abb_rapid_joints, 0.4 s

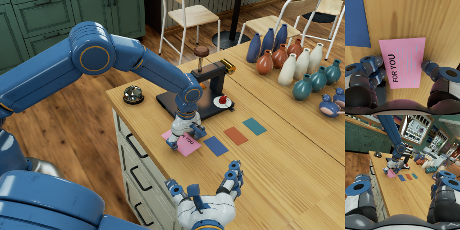R joints 51 13 9 126 69 73 -78, 401 -247 263, 56 82 -14, 81 -50 32, 115, tips 0 -72 116, 15 70 117, -15 70 117. L joints -24 65 -23 75 2 47 21, 567 48 20, 0 0 -100, -99 -15 0, 67, tips 0 45 114, 15 -44 115, -15 -44 115. Torso joints 270. Camera 132 -525 804, 41 61 -68, 84 -54 2
T_ROB_R: MoveAbsJ [50.8,13.4,9.4,126.5,69.5,72.6,-78.5], vmax, fine, tool0;
T_ROB_R: g_MoveTo 114.6;
T_ROB_R: Set_thumb [0.0,-71.6,115.8];
T_ROB_R: Set_index [15.3,70.4,117.4];
T_ROB_R: Set_middle [-15.3,70.4,117.4];
T_ROB_L: MoveAbsJ [-24.4,64.7,-22.7,74.6,1.6,47.5,20.7], vmax, fine, tool0;
T_ROB_L: g_MoveTo 66.8;
T_ROB_L: Set_thumb [0.0,45.3,113.9];
T_ROB_L: Set_index [14.8,-44.2,115.1];
T_ROB_L: Set_middle [-15.3,-44.0,115.0];
Set_torso [269.8];

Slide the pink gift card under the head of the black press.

T_ROB_L: MoveAbsJ [-24.0,65.3,-22.6,74.1,1.7,47.4,20.6], vmax, fine, tool0;
T_ROB_L: g_MoveTo 51.2;
T_ROB_L: Set_thumb [0.0,37.3,109.1];
T_ROB_L: Set_index [14.8,-35.6,110.3];
T_ROB_L: Set_middle [-15.3,-35.4,110.2];
